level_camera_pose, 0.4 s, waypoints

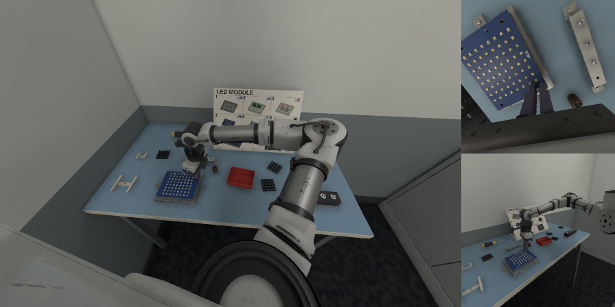R -144 538 389, -11 99 1, 33 3 94, 8. Base. Camera 579, 0 72 69, 100 0 0
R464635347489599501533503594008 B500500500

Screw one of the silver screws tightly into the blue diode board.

R464635347489599501596511526006
